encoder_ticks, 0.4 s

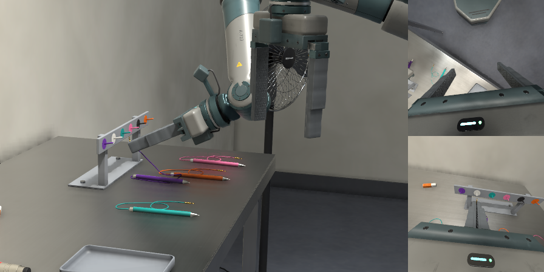R joints -62 138 21 119 27 -81 -35, 657 -510 90, 64 -63 -44, -70 -71 -1, 2. L joints 99 2 -83 80 -82 99 -101, 595 -97 216, 0 0 -100, 0 100 0, 128. Torso joints 683. Camera 1235 735 434, -50 -84 -23, -86 51 2
1339,3614,2292,3399,2358,1123,1645,2,3179,2074,1101,2957,1115,3170,896,128,683

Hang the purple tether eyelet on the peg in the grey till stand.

1343,3613,2290,3381,2360,1142,1634,0,3179,2074,1101,2957,1115,3170,896,128,683
